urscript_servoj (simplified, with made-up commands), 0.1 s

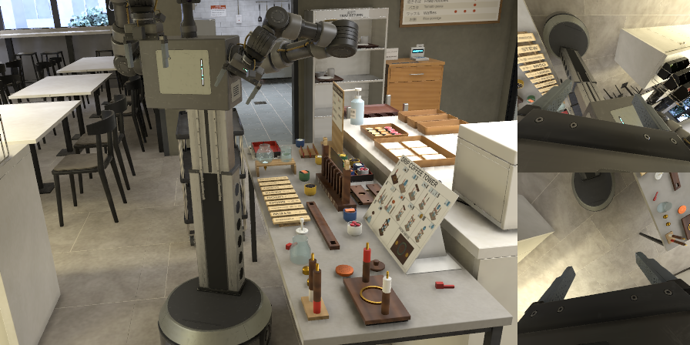R joints 157 -11 -135 87 -24 68 -157, 460 29 673, 0 0 -100, 0 100 0, 110. L joints 124 70 -92 138 -63 50 9, 312 257 561, -20 -56 -80, 20 -83 53, 110. Torso joints 930. Base. Camera 1833 765 855, -90 -25 -35, -26 97 -3
right: servoj([2.7381, -0.1872, -2.3584, 1.5140, -0.4222, 1.1810, -2.7471])
right: rq_move(0)
left: servoj([2.1613, 1.2292, -1.6061, 2.4058, -1.0918, 0.8738, 0.1510])
left: rq_move(0)
set_torso([0.930])
set_base([0.000, 0.000, 0.0000])

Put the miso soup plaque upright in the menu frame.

right: servoj([2.7422, -0.1820, -2.3558, 1.5228, -0.4226, 1.1768, -2.7455])
left: servoj([2.1628, 1.2303, -1.6036, 2.4126, -1.0884, 0.8731, 0.1591])
set_base([-0.060, -0.003, 0.1162])
